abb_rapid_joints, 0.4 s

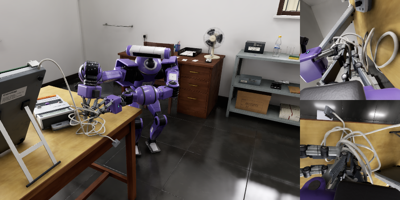R joints 128 79 -49 54 66 -106 -36, 787 -504 851, 20 -19 -96, 55 -79 27, 6. L joints 132 13 -73 65 -1 -26 -9, 754 -465 854, 58 -81 -2, 2 4 -100, 10. Torso joints 102. Camera 1815 -474 1376, -88 26 -40, 28 96 1
T_ROB_R: MoveAbsJ [128.5,79.1,-48.6,54.2,66.0,-105.7,-35.9], vmax, fine, tool0;
T_ROB_R: g_MoveTo 5.9;
T_ROB_L: MoveAbsJ [131.6,13.1,-73.5,65.0,-1.2,-25.8,-8.7], vmax, fine, tool0;
T_ROB_L: g_MoveTo 9.9;
Set_torso [102.5];

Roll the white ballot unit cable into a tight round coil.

T_ROB_R: MoveAbsJ [130.6,78.3,-48.9,52.5,65.2,-107.6,-37.1], vmax, fine, tool0;
T_ROB_R: g_MoveTo 7.9;
T_ROB_L: MoveAbsJ [132.0,13.4,-74.9,64.6,0.6,-25.3,-9.3], vmax, fine, tool0;
T_ROB_L: g_MoveTo 5.1;
